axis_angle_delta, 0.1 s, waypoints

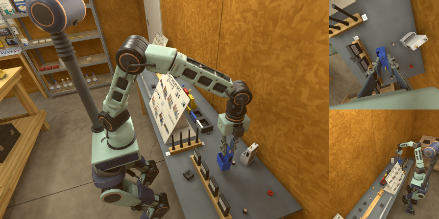R 456 -278 994, 0 -1 -100, 99 -15 0, 20. Base. Camera 114 -658 1590, 18 77 -61, 95 -30 -9

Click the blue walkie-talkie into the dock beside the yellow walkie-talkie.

position: 4.0 13.0 8.6; rotation: 0.00 -0.01 -1.00 60.4; gripper: 0.0
base: 0.0 0.0 0.0
